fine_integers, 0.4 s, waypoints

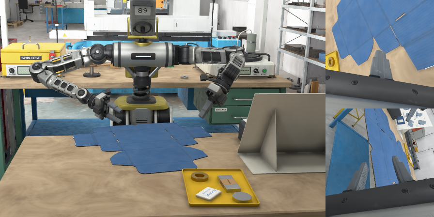R 371 -120 890, 55 78 -30, 39 7 92, 52. L 608 211 959, 29 -58 -76, -70 42 -58, 0. Base. Camera 2269 -108 1433, -96 9 -26, 9 100 2
37123,-11960,89009,10366,21443,17245,5187,60787,21076,95895,-13023,26440,-10874,0,0,0,0

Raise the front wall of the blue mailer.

37303,-11863,86948,8996,20462,17664,5187,60791,21072,95876,-13026,26440,-10869,0,0,0,0
